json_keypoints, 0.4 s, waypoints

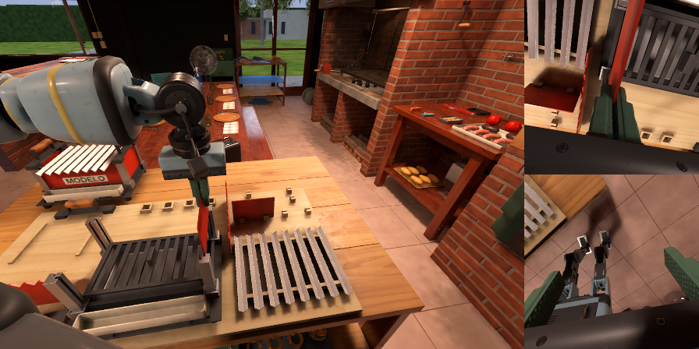R 350 -253 334, 0 0 -100, 0 -100 0, 110. L 400 247 223, 1 1 -100, -43 90 0, 3. Base. Head 17 34. Camera 103 26 526, 79 24 -57, 29 -96 0
{"right": {"points": [349.7, -253.2, 454.0, 350.1, -188.2, 334.0, 350.1, -318.2, 334.0]}, "left": {"points": [399.2, 245.8, 342.8, 395.4, 256.7, 222.8, 405.3, 236.3, 222.8]}, "base": [0.0, 0.0, 0.000], "head": [0.294, 0.600]}

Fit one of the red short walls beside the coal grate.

{"right": {"points": [349.6, -253.4, 454.1, 350.0, -188.4, 334.1, 350.0, -318.4, 334.1]}, "left": {"points": [399.8, 246.0, 313.0, 396.4, 255.5, 193.0, 405.1, 237.5, 193.0]}, "base": [0.0, 0.1, 0.000]}
